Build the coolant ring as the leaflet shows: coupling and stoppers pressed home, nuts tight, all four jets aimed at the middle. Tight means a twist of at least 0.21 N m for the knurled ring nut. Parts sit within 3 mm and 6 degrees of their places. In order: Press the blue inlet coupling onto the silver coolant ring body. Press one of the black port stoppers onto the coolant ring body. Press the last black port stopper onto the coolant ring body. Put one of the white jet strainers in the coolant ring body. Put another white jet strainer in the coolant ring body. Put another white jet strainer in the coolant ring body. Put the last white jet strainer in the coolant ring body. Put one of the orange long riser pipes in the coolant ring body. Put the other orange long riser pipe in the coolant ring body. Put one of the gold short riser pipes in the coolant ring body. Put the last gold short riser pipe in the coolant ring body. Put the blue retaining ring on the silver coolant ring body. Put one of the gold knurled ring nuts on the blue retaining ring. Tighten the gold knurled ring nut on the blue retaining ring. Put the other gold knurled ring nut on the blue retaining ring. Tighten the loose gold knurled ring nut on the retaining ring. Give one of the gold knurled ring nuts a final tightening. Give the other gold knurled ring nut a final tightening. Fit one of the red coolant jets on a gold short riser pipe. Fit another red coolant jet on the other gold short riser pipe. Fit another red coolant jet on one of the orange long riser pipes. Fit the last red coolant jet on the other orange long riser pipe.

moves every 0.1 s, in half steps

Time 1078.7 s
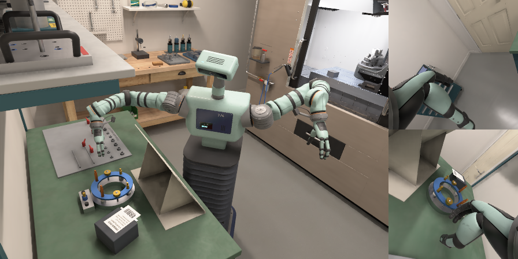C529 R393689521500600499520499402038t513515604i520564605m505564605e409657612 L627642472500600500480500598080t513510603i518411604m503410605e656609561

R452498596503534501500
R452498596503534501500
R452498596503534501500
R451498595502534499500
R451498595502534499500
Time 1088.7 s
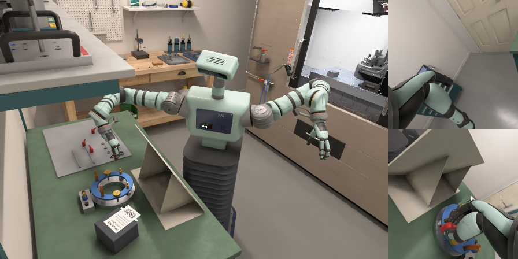C529 R416684506501600502568501427012t513527604i520552605m505552605e402643593 L627642471500600500480500598080t513510603i518411604m503410605e656609561

R533500448496484500500
R527502458
R521510471497498499500
R511514483
R505508493
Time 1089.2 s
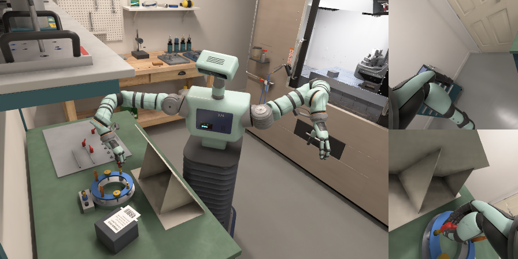C529 R422687495501600501573500432012t513527604i520552605m505552605e401644581 L627642471500600500480500598080t513510603i518411604m503410605e656609561

hold
R503498501
hold
hold
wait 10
R500498504
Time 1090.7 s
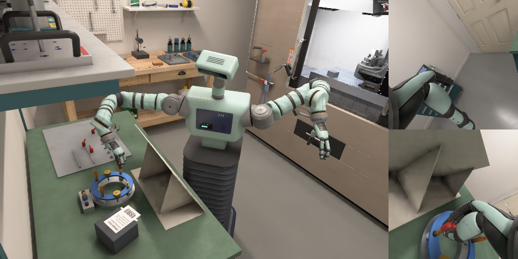C529 R423687495501600500573500432012t513527604i520552605m505552605e401645581 L627642472500600500480500598080t513510603i518411604m503410605e656609561

hold
hold
hold
R500498504500502500500
R498500505498506501500
R498504505498506501500
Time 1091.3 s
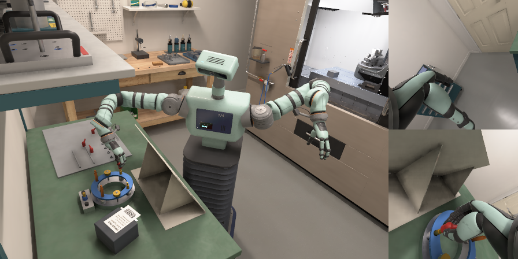C529 R422688496500600500572500430012t513527604i520552605m505552605e401644583 L627642471500600500480500598080t513510603i518411604m503410605e656609561

R500506504
R501506502
R501504502
R501506502
R500506504
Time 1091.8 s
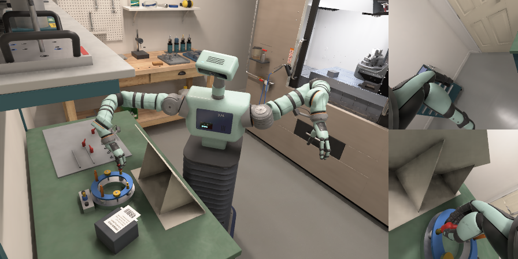C529 R422690496500600500571499430012t513527604i520552605m505552605e401645583 L627642471500600500480500598080t513510603i518411604m503410605e656609561

R500504504
R502506504
R501504502t500512496
R499500503
hold
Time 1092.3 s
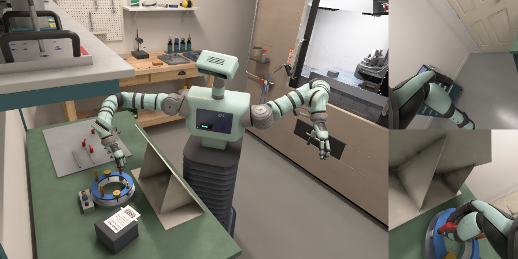C529 R422692496500600499571499430012t512527604i520552605m505552605e401646583 L627642471500600500480500598080t513510603i518411604m503410605e656609561

hold
hold
hold
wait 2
Rt500506498i500497499m500496499
Rt500499500i500499500m500499500
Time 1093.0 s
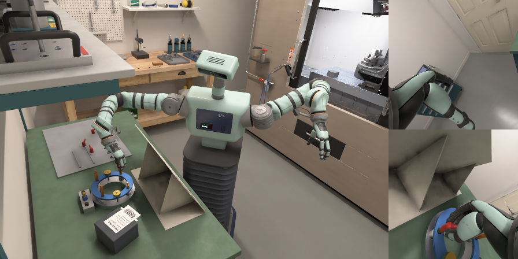C529 R422692496500600500571499430013t512527604i520552605m505552605e401646583 L627642471500600500480500598080t513510603i518411604m503410605e656609561

Ri500501500m500501500
Rt500499500i500502500m500502500
Rt500498500i500503500m500502500
Rt500497500i500503500m500503500
R501498502t500491500i500509500m500509500
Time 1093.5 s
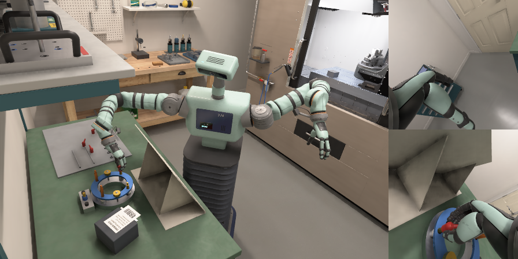C529 R422692496500600500571499430020t512523604i520556605m505556605e401646583 L627642472500600500480500598080t513510603i518411604m503410605e656609561

Ri500507500m500509499
Rt501494500m500506500
hold
hold
hold
R501490502
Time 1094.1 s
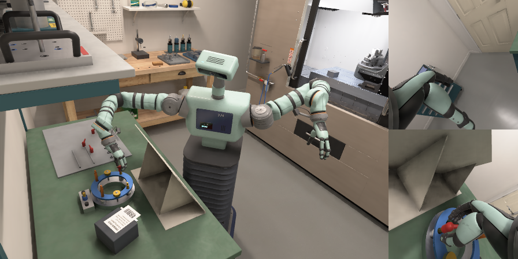C529 R422692496500600500571499430034t513516605i520562605m505563605e401646583 L627642472500600500480500598080t513510603i518411604m503410605e656609561

R501480502
R502470504
R502464504
R501464502
R501468502
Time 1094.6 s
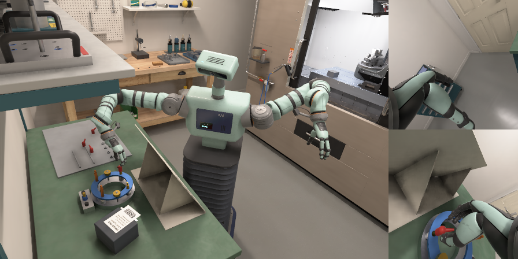C529 R422684496500600499571499430034t513516605i520562605m505563605e401642583 L627642472500600500480500598080t513510603i518411604m503410605e656609561

R501478502
hold
hold
hold
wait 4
Re503476501
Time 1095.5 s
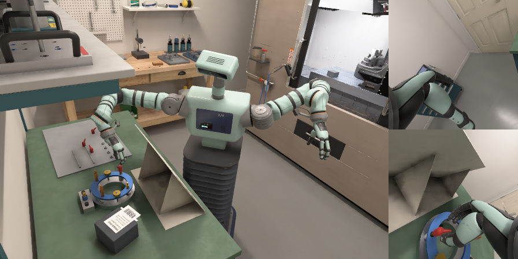C529 R422682496500600500571499430034t513516605i520562605m505563605e401640583 L627642472500600500480500598080t513510603i518411604m503410605e656609561

Re507448496
Re509446495
Re509454495
Re507466496
R499496503
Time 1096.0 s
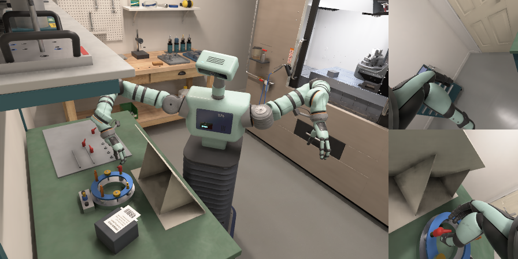C529 R422682496500600500571500430034t513516605i520562605m505563605e403628582 L628642471500600500480500598080t513510603i518411604m503410605e656609561

Re504484498
hold
Re504486498
hold
hold
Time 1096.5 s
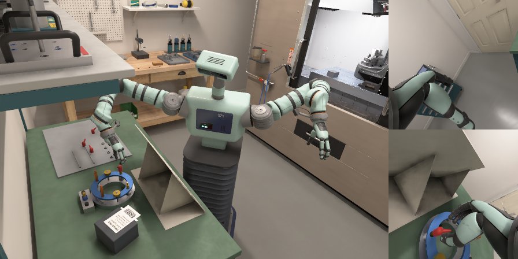C529 R422682496500600499571499430034t513516605i520562605m505563605e404624582 L627642471500600500480500598080t513510603i518411604m503410605e656609561

hold
Re504490495
hold
hold
Re504494498
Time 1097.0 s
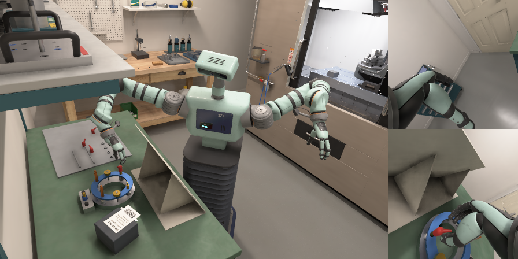C529 R422682496500600500571500430034t513516605i520562605m505563605e404623582 L627642472500600500480500598080t513510603i518411604m503410605e656609561

hold
Re504492495
hold
hold
Re504492498
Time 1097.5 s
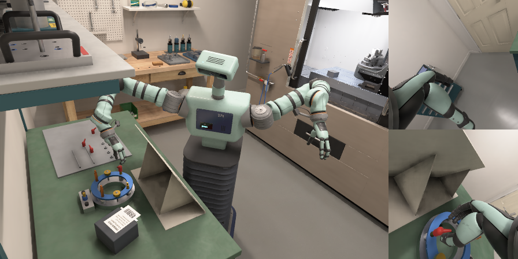C529 R422682496500600500571500430034t513516605i520562605m505563605e405622581 L627642472500600500480500598080t513510603i518411604m503410605e656609561

hold
hold
R501498502500502500500
R499496503t500498500i500502500m500501500
R491488512i500503500
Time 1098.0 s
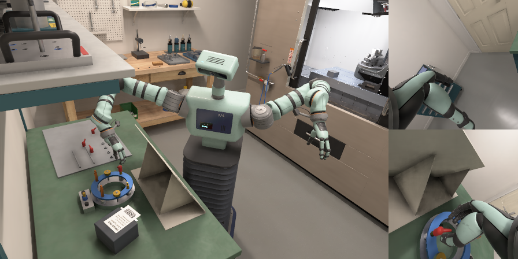C529 R422682496500600500571500429035t513516605i520563605m505564605e405621581 L627642471500600500480500598080t513510603i518411604m503410605e656609561

R479480525t500498500
R464484542500506500500m500501500
R449490557500516500500
R439494569500524500500e511536576
R433496574500528500500
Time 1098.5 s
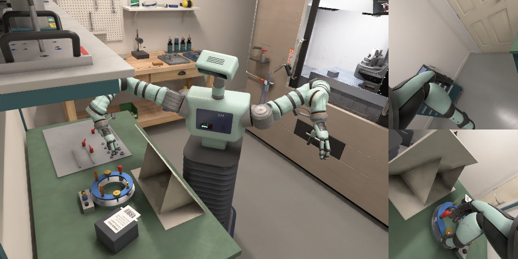C529 R409679510500600499560499420038t513514605i520565605m505565605e407627596 L627642472500600500480500598080t513510603i518411604m503410605e656609561

R432498575502532499500
R430498576503532501500
R431498574501532502500
R431498574503532501500e527520551
R430498576503532501500e526520545
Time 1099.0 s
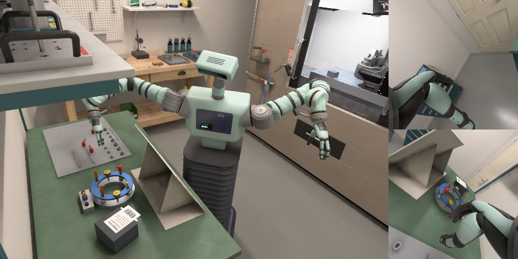C529 R389680531500600500533499406038t513514605i520565605m505565605e414634614 L627642472500600500480500598080t513510603i518411604m503410605e656609561

R430496576500532500500
R430496576500530500500
R432500575503530501500
R438514567503530501500
R446530556501528502500e510516515
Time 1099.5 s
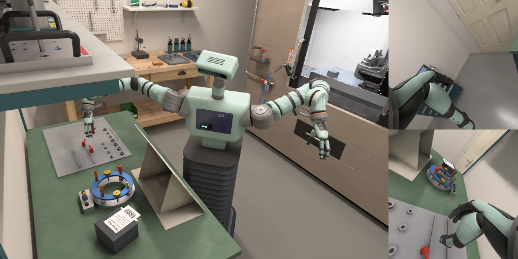C529 R371682551501600500505500400038t513514605i520565605m505565605e420636622 L627642472500600500480500598080t513510603i518411604m503410605e656609561

R464546538501526502500
R482556521501522502500
R494556510501514502500e505496504
R499548503501508502500e498486496
R500538500e494490492
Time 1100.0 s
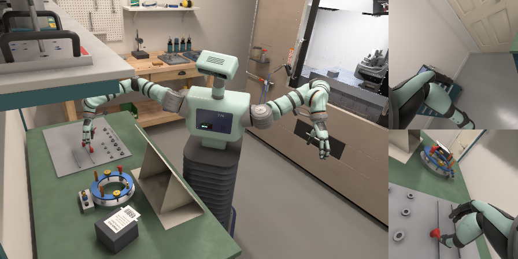C529 R367697555500600500490500401038t513514605i520565605m505565605e421638624 L627642472500600500480500598080t513510603i518411604m503410605e656609561

R500528500e494496494
R502514499e499496498
R503502501
hold
hold
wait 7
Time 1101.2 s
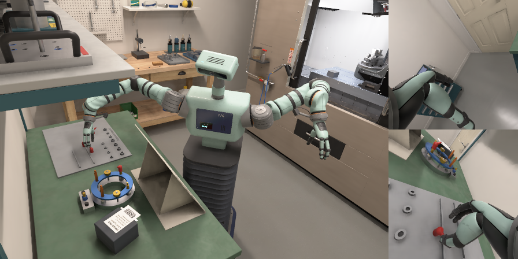C529 R367700555500600500490500401038t513514605i520565605m505565605e420637623 L627642472500600500480500598080t513510603i518411604m503410605e656609561

R500512500t500504500i500496500m500496500
R500528500500498500500t500505499i499498500m500498499
R500532500t500502500i500498500m500498500
R500528500t500502500i500499500m500499500
R500522500t500506499i500497499m500496499
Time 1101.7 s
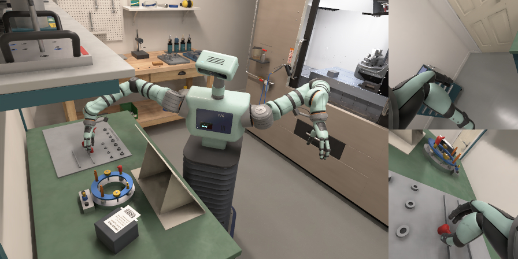C529 R366707554500600500491500400032t513518604i520562605m505562605e419640622 L627642472500600500480500598080t513510603i518411604m503410605e656609561

R503516501t500501500i500499500m500499500
R503506501t500506499i500497500m500497499
Rt500497501i500500501m500501501
hold
R501498502
Rt500502500i500497500m500497500
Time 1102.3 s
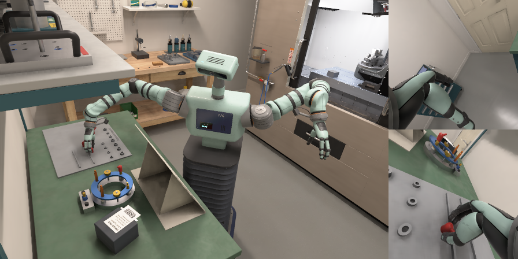C529 R367710554500600500491500400030t513519605i520561606m505561605e418641621 L627642472500600500480500598080t513510603i518411604m503410605e656609561

Rt500506500i500494500m500495500
Ri500494500m500495500
Rt500505500i500494500m500495500
Rt500504500i500494500m500495500
Rt500505500i500494500m500495500
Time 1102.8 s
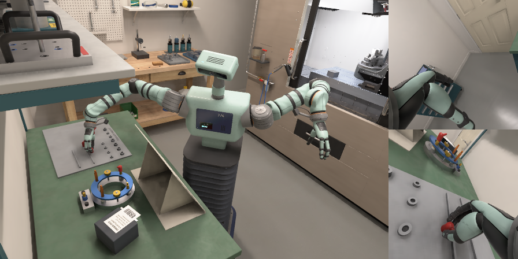C529 R367710554500600500491500400016t513525605i520553606m505554606e418641621 L627642472500600500480500598080t513510603i518411604m503410605e656609561

Rt500500499i500497500m500494500
Rt500503499i499497499m500499499
Rt501509497i499495498m500497498
Rt501515496i499494498m500496498
Rt501512497i499495498m500496498
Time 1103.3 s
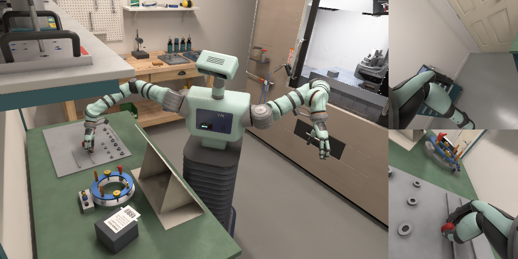C529 R367710554500600500491500400013t513526604i520550606m505552605e418641621 L627642472500600500480500598080t513510603i518411604m503410605e656609561

hold
R501492502
R501486502i499494498
R503470501
R502452499
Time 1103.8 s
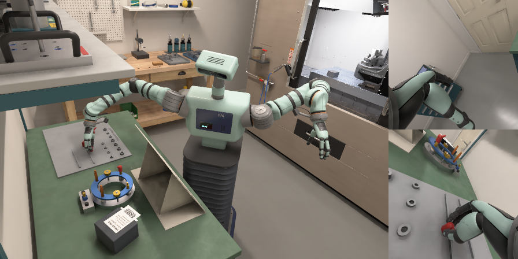C529 R367707555500600500491500400013t513526604i520551605m505552605e419640622 L627642472500600500480500598080t513510603i518411604m503410605e656609561

R500446500
R501450502t502512496m500495498
R503470501t502514496i499493498m499494498
hold
R500496500
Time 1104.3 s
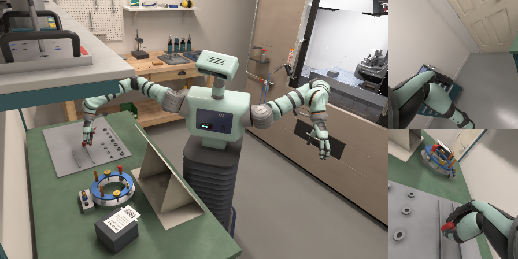C529 R367698555500600500491500400012t513527604i521551606m505552605e420636623 L627642472500600500480500598080t513510603i518411604m503410605e656609561

hold
hold
hold
Re502514504
Re503528505
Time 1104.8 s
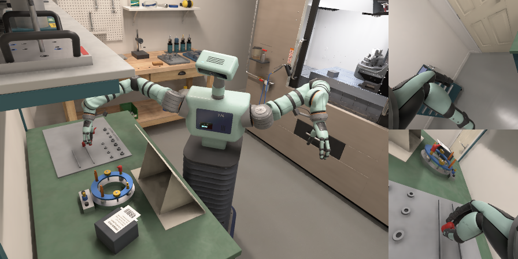C529 R367698554500600500491500400012t513527604i521551606m505552605e420637623 L627642472500600500480500598080t513510603i518411604m503410605e656609561

Re506536508
hold
Re500516500
hold
hold
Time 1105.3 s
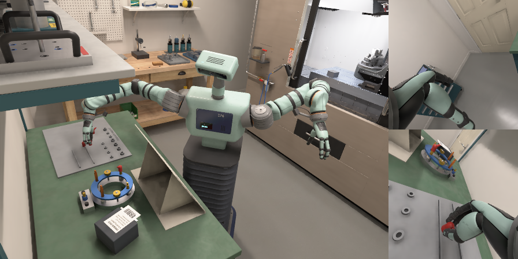C529 R367698554500600500491500400012t513527604i521551606m505552605e421643624 L627642472500600500480500598080t513510603i518411604m503410605e656609561

R501474502e501480502
R503448501500498500500e500462500
R506428494500494500500
R514418483500490500500
R536430460500488500500
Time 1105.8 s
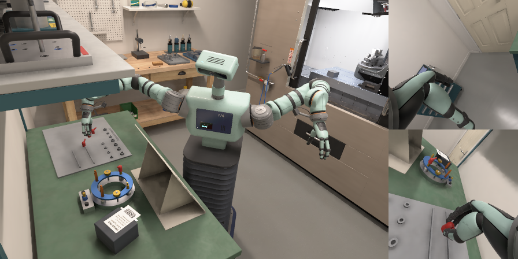C529 R369682552500600500496500400012t513527604i521551606m505552605e421636624 L627642472500600500480500598080t513510603i518411604m503410605e656609561

R554450437500486500500
R566470424499484498500i498492497m500493497
R570488419499484498500
R572496418500484500500
R572498418497484499500e476492463
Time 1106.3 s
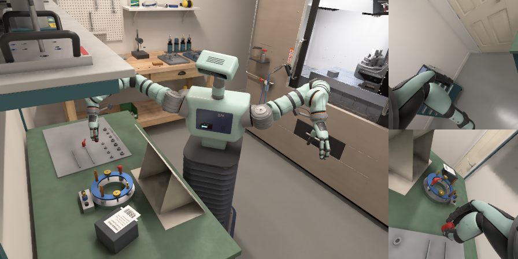C529 R387677530500600501511501401012t513527604i521550605m505552605e417630618 L627642472500600500480500598080t513510603i518411604m503410605e656609561

R574496417497484499500e473494458
R574496417499486498500
R572498418499486498500
R572498418498484501500
R572496418498484501500
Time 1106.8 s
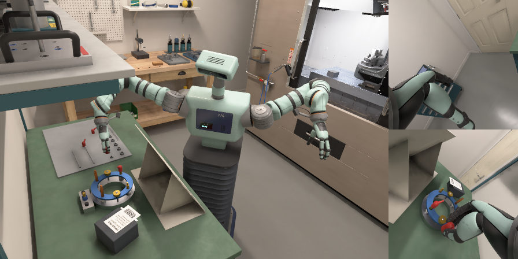C529 R407677507500600500525501403012t513527604i521550605m505551605e409625602 L627642472500600500480500598080t513510603i518411604m503410605e656609561

R571496416497484499500
R572496418497484499500
R570496419498486501500
R568496420497486499500
R564498425499486498500
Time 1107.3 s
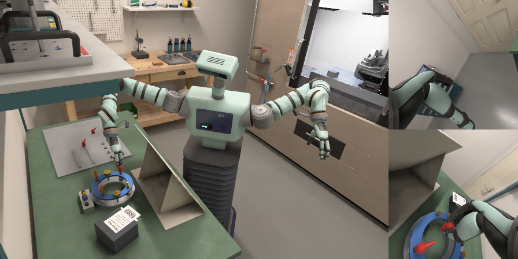C529 R426677484500600500539500408012t513527604i521550605m505551605e405620578 L627642471500600500480500598080t513510603i518411604m503410605e656609561

R558504435500488500500e506486418
R549510444498490501500e510486426
R534522461497492499500e507498446
R520534478497496499500
R509536491
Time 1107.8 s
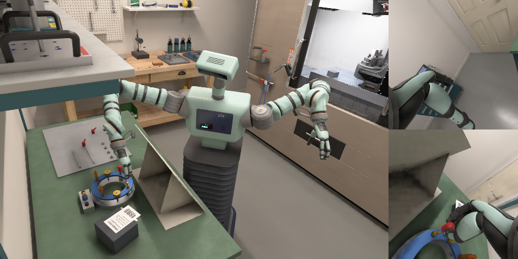C529 R436684472501600500545500411012t513527604i521550605m505551605e406619560 L628642471500600500480500598080t513510603i518411604m503410605e656609561

R500530500498500501500
R499516503
hold
hold
hold
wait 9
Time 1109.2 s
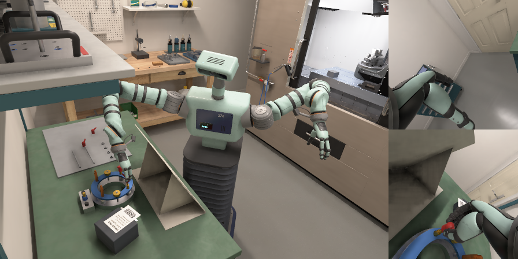C529 R436687472500600500545500411012t513527604i521550605m505551605e406620559 L627642471500600500480500598080t513510603i518411604m503410605e656609561

R499500503
R499502503500502500500
R499502503500504500500t500513496
R499502503497504499500
R499502503
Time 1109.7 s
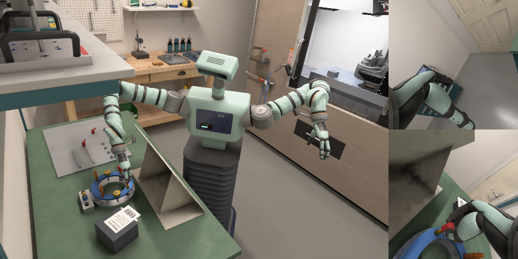C529 R436688472501600499543499410012t512527604i520550605m505552605e406620559 L627642471500600500480500598080t513510603i518411604m503410605e656609561

R499504503500502500500
R501506502
R501506502
R501504502
R501504502
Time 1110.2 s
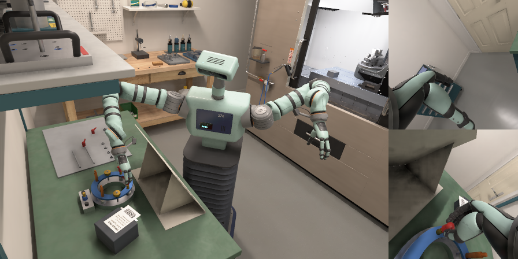C529 R436691472501600499543499410012t512527604i520550605m505552605e406621559 L627642471500600500480500598080t513510603i518411604m503410605e656609561

R501506502
R499506503
R499502503
R501500502t502514496
R501498502
